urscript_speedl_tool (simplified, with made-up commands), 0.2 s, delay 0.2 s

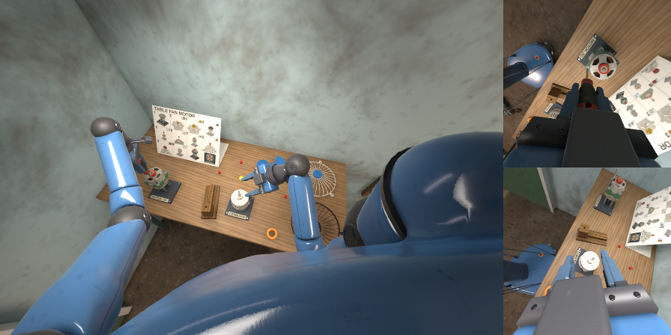R -15 626 311, -69 72 5, -25 -30 92, 50. L -464 649 416, 0 100 0, -21 0 98, 31. Base. Camera 1752, 0 84 54, 100 0 0

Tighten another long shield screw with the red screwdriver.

right: speedl(in_tool([0.000, 0.000, 0.000, 0.00, 0.00, 0.00]), a=5)
right: rq_move(118)
left: speedl(in_tool([0.001, 0.000, 0.010, -0.03, 0.03, -1.61]), a=5)
left: rq_move(255)
set_base([0.000, 0.000, 0.00])
